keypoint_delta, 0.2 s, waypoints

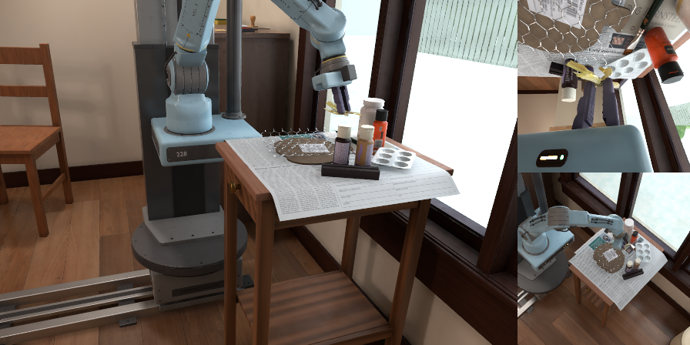R 221 230 997, 26 92 -29, 74 0 68, 12. Base. Camera 833, 1 38 92, 100 -3 0

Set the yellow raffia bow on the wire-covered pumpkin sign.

R458525507512502512493502497 B500500500
